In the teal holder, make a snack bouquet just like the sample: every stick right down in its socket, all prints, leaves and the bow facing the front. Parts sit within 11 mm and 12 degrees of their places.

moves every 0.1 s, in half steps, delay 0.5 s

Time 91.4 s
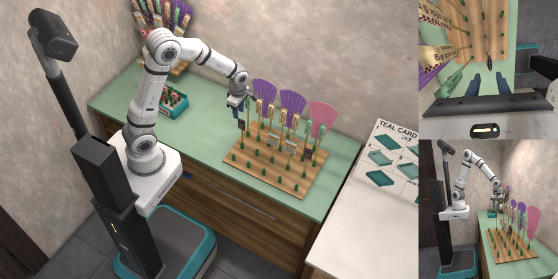C551 R514827554502600500444501417035e448706524

hold
R499508502
R497518501
R498532499
R500540500
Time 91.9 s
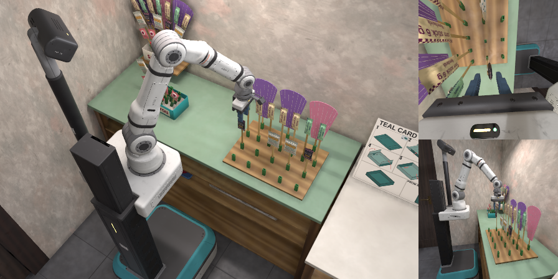C551 R517828551500600501444501417035e453708523

R502544501
R502544501
R500536500
R498524499
R498512499
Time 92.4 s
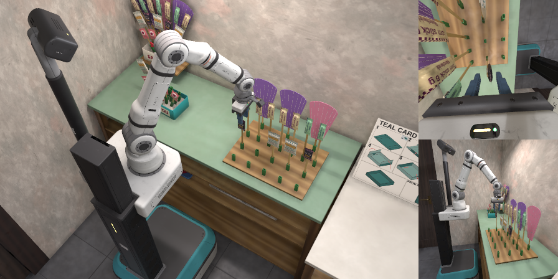C551 R517833551500600500444500417035e454709524

R500504500
hold
R500500500500500500475
hold
hold
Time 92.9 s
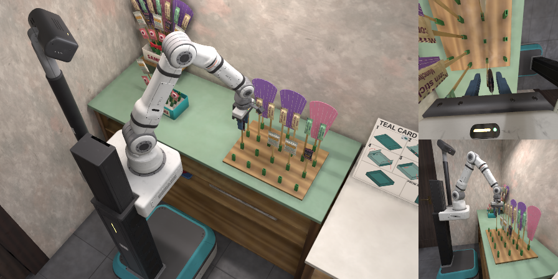C551 R517842552500600501444501417035e460712527

hold
hold
hold
hold
R500498500500500500495
hold
